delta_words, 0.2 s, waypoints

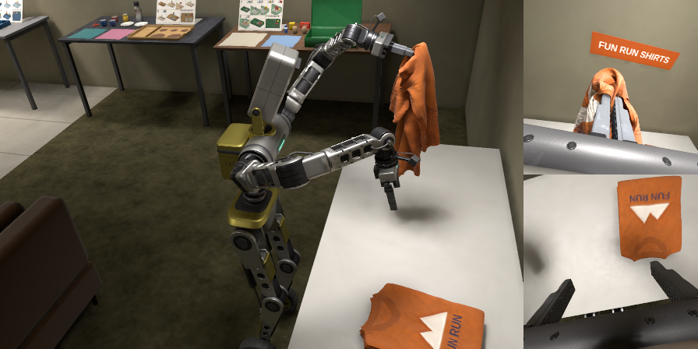R 346 925 1163, 24 97 -8, -30 0 -95, 110. L 457 599 1527, 89 24 -38, -39 -1 -92, 5. Base. Camera 2133, -5 57 82, 100 9 0

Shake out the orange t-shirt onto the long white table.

R up 1 L left 1 down 6 tipaway 0 close 5 B500500500
